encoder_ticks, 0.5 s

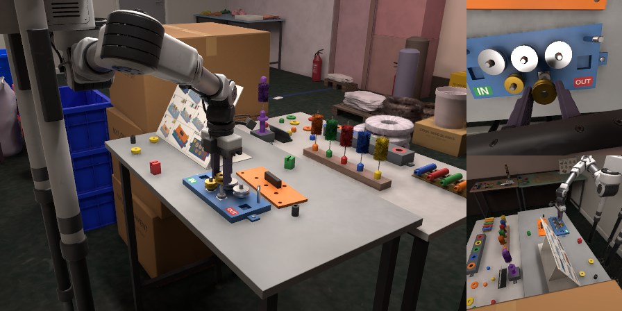R joints 98 107 -109 139 -93 65 32, 499 -171 77, 0 0 -100, 12 -99 0, 35. Torso joints 681. Base. Camera -27 -1035 550, 50 78 -38, 84 -55 0
3162,3265,808,3633,993,2788,2412,35,681,0,0,2048

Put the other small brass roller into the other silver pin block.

3142,3234,752,3619,931,2773,2427,25,681,0,0,2048
